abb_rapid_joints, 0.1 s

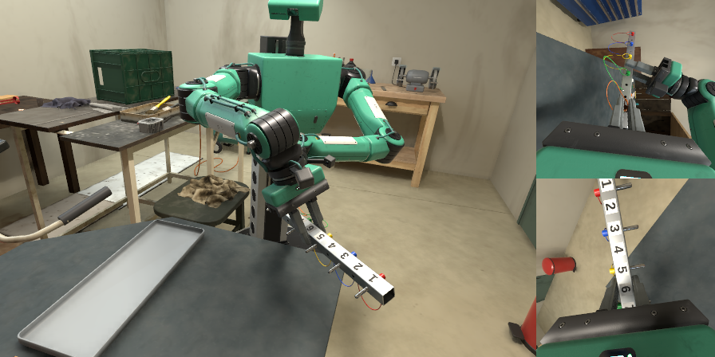R joints 90 29 -86 44 106 -76 5, 839 -281 152, 20 37 -91, 17 -92 -34, 25. L joints 67 -7 -80 78 -7 -59 148, 699 -266 164, 89 -42 -21, 6 -33 94, 9. Torso joints 574. Camera 1322 -560 501, -86 32 -40, 33 94 5
T_ROB_R: MoveAbsJ [90.5,29.4,-86.5,43.8,106.0,-76.0,4.5], vmax, fine, tool0;
T_ROB_R: g_MoveTo 25.0;
T_ROB_L: MoveAbsJ [67.2,-6.6,-80.0,78.2,-6.9,-58.8,148.4], vmax, fine, tool0;
T_ROB_L: g_MoveTo 8.5;
Set_torso [574.4];

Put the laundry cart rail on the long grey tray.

T_ROB_R: MoveAbsJ [90.6,29.6,-86.5,44.4,106.0,-75.9,5.6], vmax, fine, tool0;
T_ROB_R: g_MoveTo 0.0;
T_ROB_L: MoveAbsJ [67.6,-7.5,-80.8,76.7,-6.9,-58.3,149.3], vmax, fine, tool0;
T_ROB_L: g_MoveTo 0.0;
